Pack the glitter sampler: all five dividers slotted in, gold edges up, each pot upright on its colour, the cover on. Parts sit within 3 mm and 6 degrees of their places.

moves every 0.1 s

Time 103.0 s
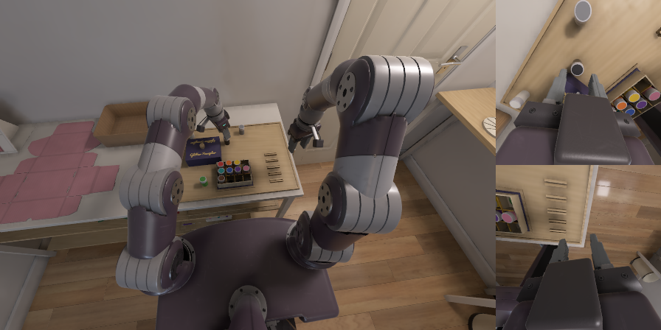C559 R548646358500600500591500541044e545542305 L473667394514599510561500420044e458575328

L497511504
L500507499
hold
hold
hold
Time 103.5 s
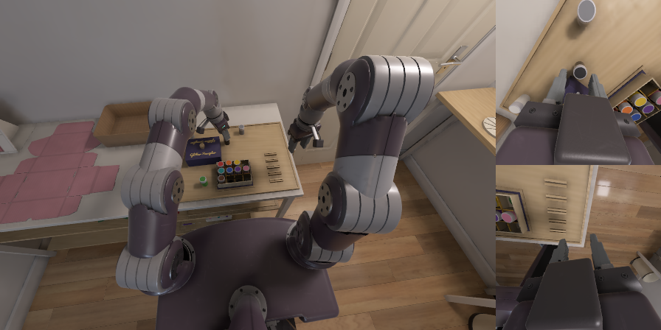C559 R548646358500600500591500541044e545542306 L472670395514598511560500420044e457577330

L501507497
L502513496
L502513497
L501509499500500500479
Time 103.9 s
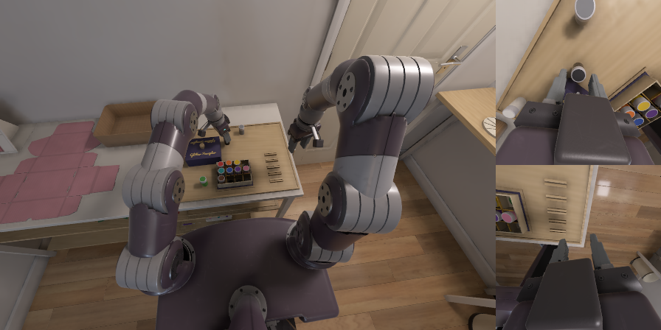C559 R548646358500600500591500541044e545542306 L473674395514598511560500420044e458579330

hold
L499500499
hold
L499498498
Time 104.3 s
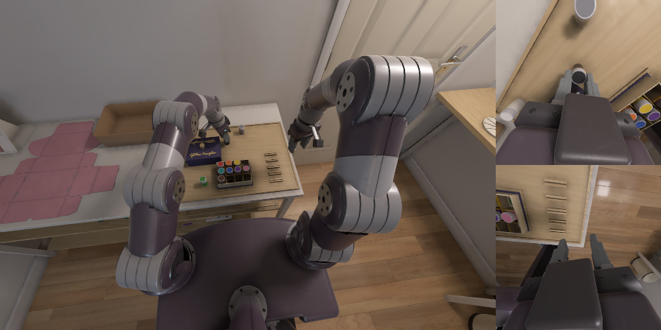C559 R548646358500600500591500541044e545542306 L473675395514598511560500420027e457580331

L500489497500499500496
L500478495500495500500
L503470484500483500500
L505469471500470499500
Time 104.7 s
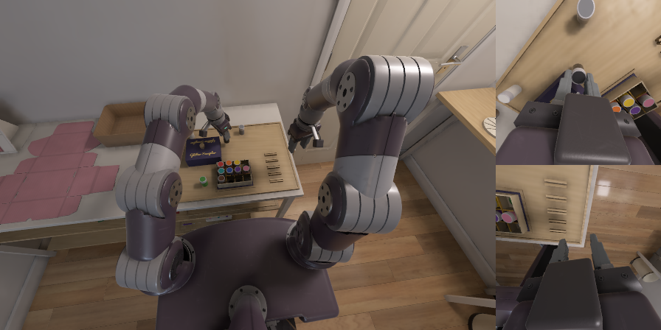C559 R548646357500600500591500541044e545542305 L474666390512598514573501432027e458572326

L506474462500463499500
L507481457499461500500
L508487455499461500500
L508490454499460499500
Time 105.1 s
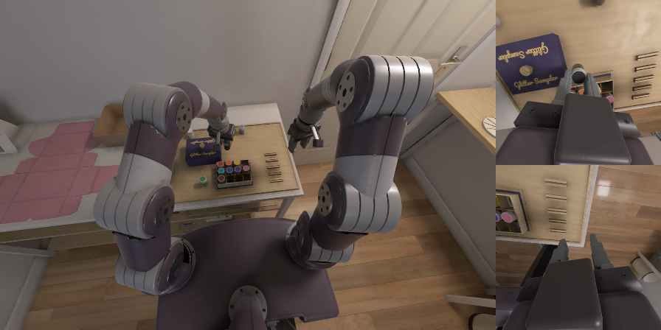C559 R548646358500600500591500541044e545542306 L476659375504598519597501475027e462557313

L507492453499461499500
L507494453499462499500
L508496453499461499500
L508498455499461499500
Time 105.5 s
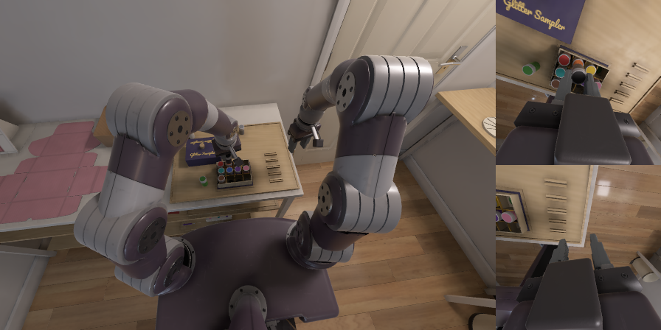C559 R548646358500600500591500541044e545542306 L480657353493598518592500539027e465549301

L507501457499461500500
L506503460499463500500
L504508472499473499500
L502514484499483499500
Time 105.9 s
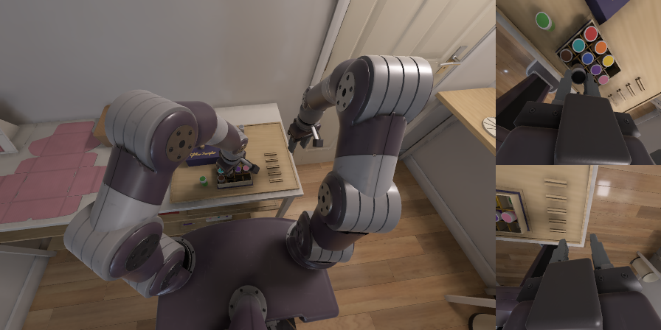C559 R548646358500600500591500541044e545542307 L482659340486598512565500576027e468547295

L501516493500492500500
L500514497
L500509498
hold
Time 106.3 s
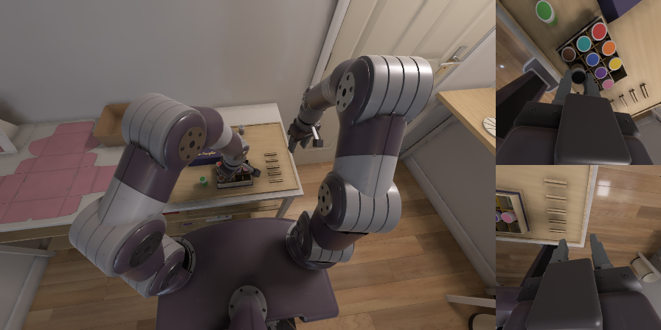C559 R548646358500600500591500541044e545542306 L482664338485598512562500578027e471551297

hold
hold
L498499501
L497500502
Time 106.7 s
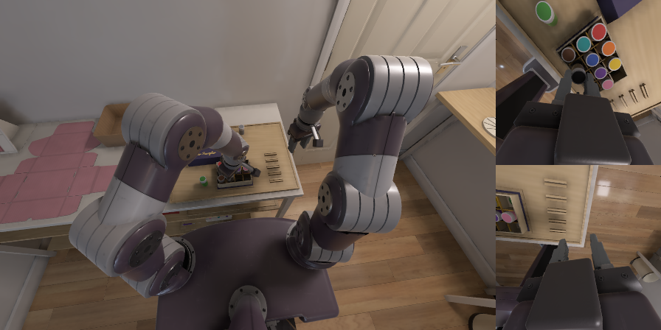C559 R548646358500600500591500541044e545542306 L482664339486598512562500578027e471551297

L498502501
L499505500500500500500
L500516499
L500525499
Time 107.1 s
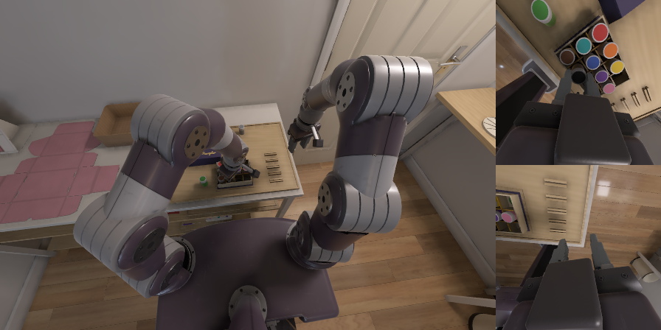C559 R548646358500600500591500541044e545542306 L482670339485598511562501579027e472553299

L499521499
L499510499
L500503498
hold
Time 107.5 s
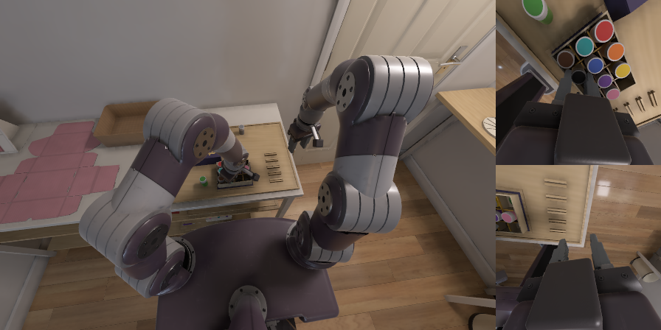C559 R548646358500600500591500541044e545542306 L482674339485598512562500579027e473557302

hold
L499501499
hold
hold
L499499499
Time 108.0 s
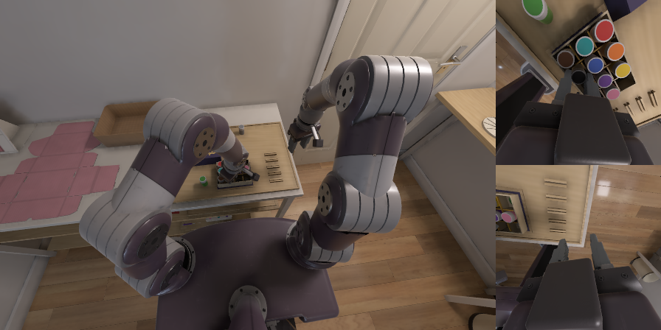C559 R548646358500600500591500541044e545542306 L482674339485598512562500579027e473557302

hold
hold
hold
L500499499500500500510
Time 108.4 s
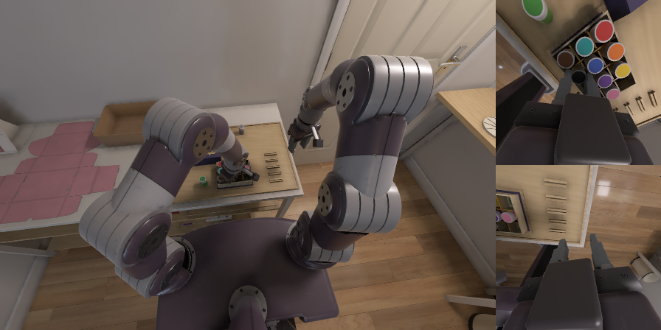C559 R548646358500600500591500541044e545542306 L482674339485598511562500578027e473557302

L500499499500500500509
hold
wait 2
L499494499
L499486498500500500508
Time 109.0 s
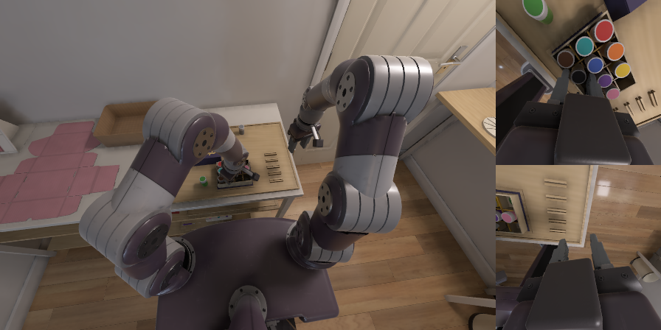C559 R548646358500600500591500541044e545542306 L482673339485598511562500578036e473556302

L490481499499507499500
L478480500498517497500
L465485501496526496500
L457491502494531496500
